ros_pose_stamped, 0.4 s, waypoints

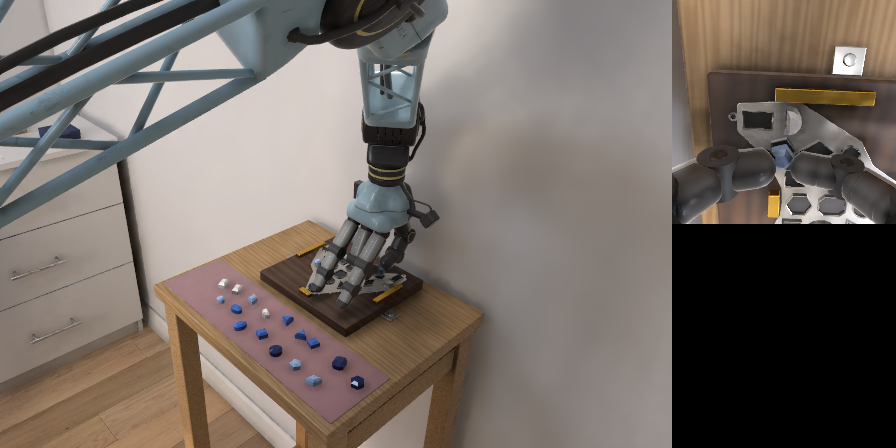R 850 16 918, 0 0 -100, -99 14 0, 9, tips 0 -18 158, 30 120 162, 0 15 160, -30 120 162. Camera 155 -405 1449, 70 53 -48, 61 -79 3
pose: {position: {x: 0.8503, y: 0.0162, z: 0.9184}, orientation: {x: 0.657, y: -0.754, z: 0.002, w: 0.001}}
gripper: {position: 0.0093}
thumb: {thumb_x: 0.0000, thumb_y: -0.0180, thumb_z: 0.1577}
index: {index_x: 0.0303, index_y: 0.1196, index_z: 0.1615}
middle: {middle_x: 0.0000, middle_y: 0.0146, middle_z: 0.1599}
ring: {ring_x: -0.0303, ring_y: 0.1196, ring_z: 0.1615}

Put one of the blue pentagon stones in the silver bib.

pose: {position: {x: 0.8497, y: 0.0161, z: 0.9118}, orientation: {x: 0.657, y: -0.754, z: 0.002, w: 0.000}}
gripper: {position: 0.0068}
thumb: {thumb_x: 0.0000, thumb_y: -0.0161, thumb_z: 0.1569}
index: {index_x: 0.0303, index_y: 0.1199, index_z: 0.1617}
middle: {middle_x: 0.0000, middle_y: 0.0129, middle_z: 0.1591}
ring: {ring_x: -0.0303, ring_y: 0.1186, ring_z: 0.1615}
